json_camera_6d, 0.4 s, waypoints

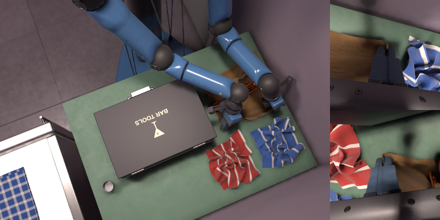R 257 69 1323, -7 59 80, -37 -77 53, 2. L 483 -17 1343, 41 36 83, 37 77 -52, 5. Base. Camera 1339, 0 -22 -97
{"right": {"position": [0.257, 0.069, 1.323], "rotation": [-0.926, 0.257, -0.275, -0.369, -0.765, 0.527], "gripper": 0.002}, "left": {"position": [0.483, -0.017, 1.343], "rotation": [0.832, -0.523, -0.186, 0.369, 0.772, -0.518], "gripper": 0.005}, "base": [0.000, 0.000, 0.000]}

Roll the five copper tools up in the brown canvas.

{"right": {"position": [0.254, 0.073, 1.333], "rotation": [-0.925, 0.256, -0.281, -0.371, -0.766, 0.525], "gripper": 0.000}, "left": {"position": [0.491, -0.009, 1.351], "rotation": [0.822, -0.530, -0.206, 0.364, 0.769, -0.526], "gripper": 0.007}, "base": [0.001, 0.000, 0.000]}
